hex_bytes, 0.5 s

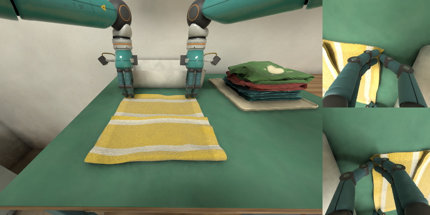R 110 196 366, 0 99 -16, 1 -16 -99, 0, tips 0 -15 147, 12 2 148, -12 3 148. L -122 196 367, 0 99 -17, -1 17 99, 1, tips 0 16 146, 12 -1 147, -12 -4 148. Base. Head 0 36. Camera 216, 0 58 81, 100 0 0

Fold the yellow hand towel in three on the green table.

800800800800800800FFF80093373D8006FE7628006F1759800800800800800800FFF8006DA7508008F976D800907766800800800800800
